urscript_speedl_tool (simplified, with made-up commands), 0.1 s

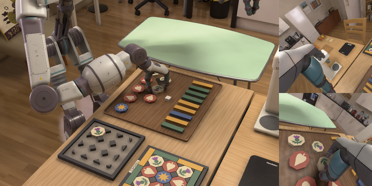R 74 1110 1550, 0 100 0, 96 -1 28, 35, tips 21 19 153, 21 95 155, 9 54 92. L 370 636 1437, 0 100 0, -65 0 76, 119, tips 22 14 152, 30 -130 154, 6 -130 154. Camera 1135, -1 59 80, 100 1 0

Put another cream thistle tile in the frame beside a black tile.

right: speedl(in_tool([-0.002, -0.002, -0.013, 0.00, 0.00, 0.00]), a=5)
right: rq_move(213)
right: set_thumb([0.000, 0.013, 0.000])
right: set_index([-0.001, -0.011, 0.000])
right: set_middle([0.000, 0.000, 0.000])
left: speedl(in_tool([0.000, 0.000, 0.000, 0.00, 0.00, 0.00]), a=5)
left: rq_move(0)
left: set_thumb([0.000, 0.000, 0.000])
left: set_index([0.000, 0.000, 0.000])
left: set_middle([0.000, 0.000, 0.000])
